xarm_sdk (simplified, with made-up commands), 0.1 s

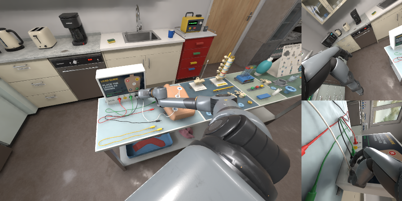R 653 -344 53, 68 -23 -70, 44 88 14, 2, tips 15 33 109, 25 56 107, 6 46 63, -14 43 55. L 522 294 598, 0 0 -100, -100 0 0, 96, tips 17 13 122, 29 -106 123, 6 -107 125, -18 -107 121. Base. Head -36 47. Camera 115 -47 661, 55 -40 -74, -59 -81 0
right.set_servo_cartesian([652.8, -344.5, 53.1, 168.6, 44.5, 145.3])
right.set_gripper_position(14)
right.move_thumb(15.4, 32.6, 109.0)
right.move_index(24.8, 55.8, 107.1)
right.move_middle(5.6, 45.5, 63.3)
right.move_ring(-13.6, 43.1, 55.5)
left.set_servo_cartesian([521.5, 294.0, 597.9, 179.9, 0.0, -90.0])
left.set_gripper_position(850)
left.move_thumb(16.9, 12.7, 121.9)
left.move_index(29.1, -106.0, 123.5)
left.move_middle(5.6, -106.9, 124.6)
left.move_ring(-18.0, -107.0, 121.0)
base.move(0.0, 0.0, 0.0)
head.move(-35.8, 47.4)

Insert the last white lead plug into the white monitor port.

right.set_servo_cartesian([642.0, -340.9, 59.8, 169.3, 44.0, 143.2])
right.set_gripper_position(50)
right.move_thumb(16.0, 30.3, 109.0)
right.move_index(25.8, 59.8, 107.1)
right.move_middle(5.6, 45.4, 62.5)
right.move_ring(-13.4, 42.8, 55.8)
left.set_servo_cartesian([521.7, 294.0, 597.8, 180.0, 0.0, -90.0])
base.move(-0.1, 0.0, 0.0)
